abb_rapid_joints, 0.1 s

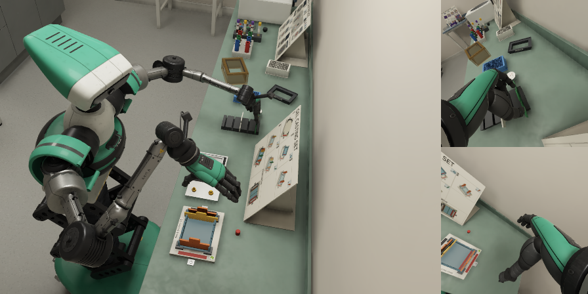R joints 104 57 -54 108 77 -103 45, 485 -232 1201, 0 0 -100, 100 0 0, 96, tips 15 -24 116, 21 118 117, 4 119 118, -13 119 114, -28 115 94. L joints 71 61 -66 83 38 -88 115, 586 483 892, 27 -1 -96, -1 -100 1, 34, tips 15 -13 124, 15 -80 125, 7 -44 74, -10 -40 66, -22 -39 60. Torso joints 237. Base. Camera 573 -909 2031, -7 71 -70, 98 16 6
T_ROB_R: MoveAbsJ [103.6,56.9,-54.1,108.5,76.9,-103.5,44.8], vmax, fine, tool0;
T_ROB_R: g_MoveTo 96.0;
T_ROB_R: Set_thumb [14.7,-23.6,115.7];
T_ROB_R: Set_index [20.9,118.1,116.5];
T_ROB_R: Set_middle [3.5,118.9,118.4];
T_ROB_R: Set_ring [-12.9,119.0,114.3];
T_ROB_R: Set_little [-28.4,115.5,93.8];
T_ROB_L: MoveAbsJ [70.8,61.2,-66.0,83.3,38.5,-88.5,115.3], vmax, fine, tool0;
T_ROB_L: g_MoveTo 34.0;
T_ROB_L: Set_thumb [14.6,-12.8,124.1];
T_ROB_L: Set_index [14.8,-80.3,125.2];
T_ROB_L: Set_middle [6.5,-43.5,73.7];
T_ROB_L: Set_ring [-9.9,-40.1,65.8];
T_ROB_L: Set_little [-21.5,-39.2,59.5];
Set_torso [237.2];
Set_base [0.0,0.0,0.0];

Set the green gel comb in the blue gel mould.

T_ROB_R: MoveAbsJ [103.6,56.9,-54.1,108.4,76.9,-103.4,44.7], vmax, fine, tool0;
T_ROB_R: Set_thumb [14.6,-23.8,115.6];
T_ROB_R: Set_index [21.0,118.8,116.4];
T_ROB_R: Set_middle [3.6,118.9,118.3];
T_ROB_R: Set_ring [-12.8,119.6,114.0];
T_ROB_R: Set_little [-27.7,115.1,93.9];
T_ROB_L: MoveAbsJ [69.5,61.7,-65.9,81.0,38.0,-85.2,114.2], vmax, fine, tool0;
T_ROB_L: g_MoveTo 34.3;
T_ROB_L: Set_thumb [14.8,-13.4,124.1];
T_ROB_L: Set_index [14.8,-80.4,125.2];
T_ROB_L: Set_middle [6.5,-43.5,73.8];
T_ROB_L: Set_little [-21.3,-39.3,59.7];
Set_base [-0.1,0.0,0.0];
